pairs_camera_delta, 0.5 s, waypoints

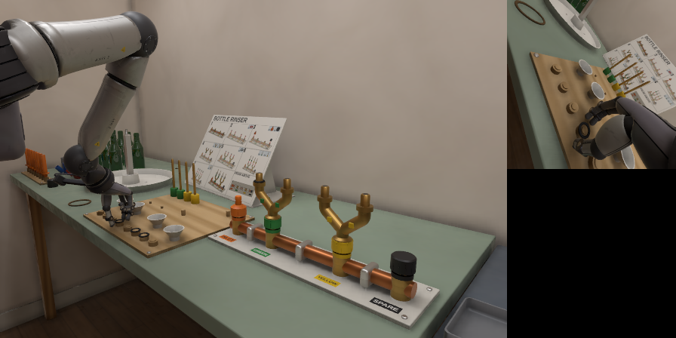R -350 130 884, 3 97 23, 39 -22 89, 34, tips 13 16 105, 20 63 105, 5 62 106, -8 33 56. Base. Camera 318, -1 -98 -20

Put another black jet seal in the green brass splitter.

position x=+0 y=+1 z=+0 grip=-12 thumb thumb_x=+0 thumb_y=+5 thumb_z=+0 index index_x=+0 index_y=-7 index_z=+0 middle middle_x=+0 middle_y=-6 middle_z=+0 ring ring_x=+0 ring_y=+0 ring_z=-1 | base forward=+0 left=+0 turn_left=+0.0
